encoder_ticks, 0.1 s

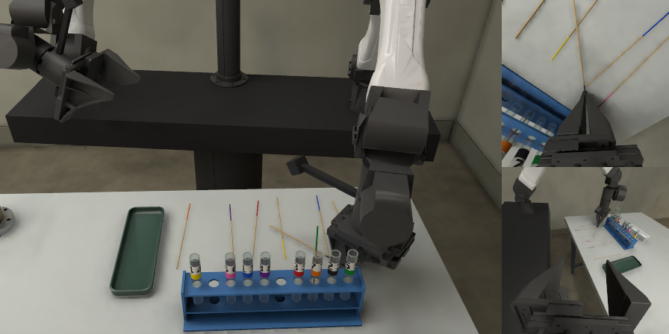R joints -7 -33 162 25 26 116, 247 -150 179, 29 87 -39, 95 -30 4, 75. L joints 7 41 86 52 90 62, 456 214 12, 0 0 -100, -82 57 0, 1. Camera 964 113 537, -81 -5 -58, -7 100 1
1971,1668,3896,2336,2343,3362,75,2125,2517,3032,2643,3073,2751,1

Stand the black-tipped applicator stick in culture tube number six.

1971,1668,3896,2336,2343,3362,75,2125,2516,3026,2655,3073,2751,0
